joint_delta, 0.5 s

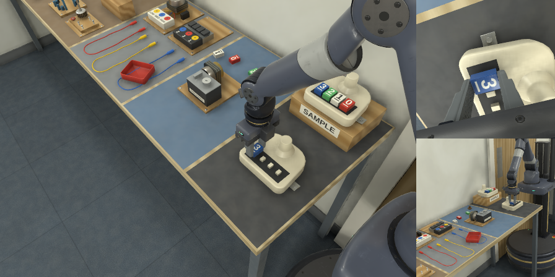R joints -7 45 93 0 42 8, 497 58 64, 0 0 -100, -1 -100 0, 35. Torso joints 545. Base. Camera 136 463 790, 51 -35 -78, -63 -77 -6

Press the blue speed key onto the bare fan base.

R499521500496475504466
